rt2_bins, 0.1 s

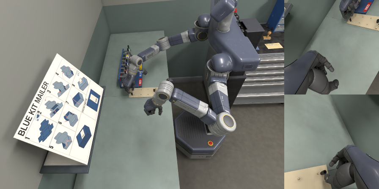R 609 45 58, 0 0 -100, 64 77 0, 11, tips 15 28 125, 15 65 125, 7 44 74, -9 40 66, -21 39 60. L 419 373 241, -24 11 -96, -88 40 26, 12, tips 15 -27 124, 15 -65 125, 7 -43 74, -10 -40 66, -22 -39 60. Base. Camera 408 928 1074, 9 -64 -77, -100 -3 -9

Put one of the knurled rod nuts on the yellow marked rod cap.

0 127 128 125 128 128 128 225 128 128 128 128 128 128 128 128 128 128 128 128 128 128 128 128 128 128 128 128 128 224 128 128 128 128 128 128 128 128 128 128 128 128 128 128 128 128 128 128
